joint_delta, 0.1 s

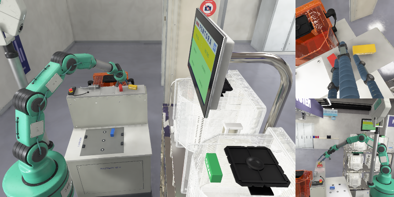R joints -63 18 38 65 43 21 -85, 421 914 82, 9 69 -72, 91 24 34, 51. Torso joints 272. Camera 696 -787 988, -3 84 -54, 100 3 -1

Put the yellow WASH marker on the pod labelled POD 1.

R481543410556317466733500
